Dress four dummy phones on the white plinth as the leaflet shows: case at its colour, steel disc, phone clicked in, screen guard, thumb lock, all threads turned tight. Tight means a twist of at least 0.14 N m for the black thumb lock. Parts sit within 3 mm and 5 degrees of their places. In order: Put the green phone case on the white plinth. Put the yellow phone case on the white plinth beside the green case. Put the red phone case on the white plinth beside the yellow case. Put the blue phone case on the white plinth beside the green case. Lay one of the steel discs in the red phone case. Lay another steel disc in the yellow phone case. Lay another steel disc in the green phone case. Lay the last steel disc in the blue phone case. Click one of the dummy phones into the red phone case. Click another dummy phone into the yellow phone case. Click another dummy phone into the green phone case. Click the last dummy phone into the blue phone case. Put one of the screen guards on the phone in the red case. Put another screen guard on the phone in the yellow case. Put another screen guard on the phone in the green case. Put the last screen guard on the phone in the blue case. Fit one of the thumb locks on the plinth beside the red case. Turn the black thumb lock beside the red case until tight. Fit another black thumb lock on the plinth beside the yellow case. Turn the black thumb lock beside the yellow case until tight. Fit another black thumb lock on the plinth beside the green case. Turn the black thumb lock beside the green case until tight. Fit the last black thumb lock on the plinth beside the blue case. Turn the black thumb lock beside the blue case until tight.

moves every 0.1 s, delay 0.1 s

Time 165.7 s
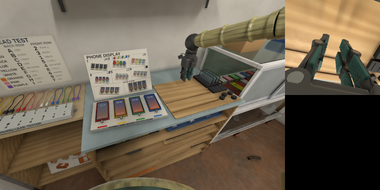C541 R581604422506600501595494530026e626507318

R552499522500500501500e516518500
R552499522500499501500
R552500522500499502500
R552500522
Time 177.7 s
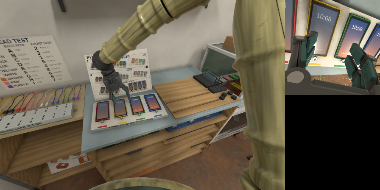C541 R475605373521598505595478524070e551482322

R553496524e548502501
R554499524500499501500e546504501
R554500524499499502500e545505500
R554500524e545506499
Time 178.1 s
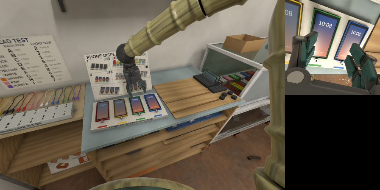C541 R498604384518598505595481525070e572483322

R554500524500500502500e544508498
R554500524500500502460e543509496
R554499524500499501460e541511496
R554499524500499501460e539512496
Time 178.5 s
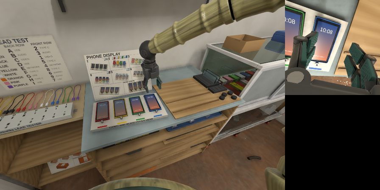C541 R522604394515599504595484526049e592488321

R554499524499499502477e538512495
R554500524e536514495
R554500524500500501500e534515495
R554500524500499502500e533515495
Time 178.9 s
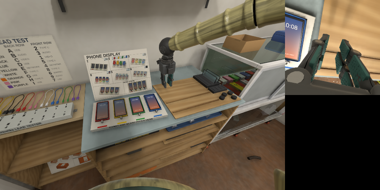C541 R546604405512599503595487527026e608494319

R553499524e531516495
R553500524500499501500e528517496
R554500524499499501500e526517496
R554500524500500502500e524517497
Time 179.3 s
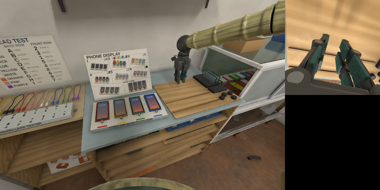C541 R569604415509600502595491529026e621502317

R553500524500500502500e522518498
R553499524500499501500e519519499
R553499524500499501500e516519501
R554500523500499501500e515519502
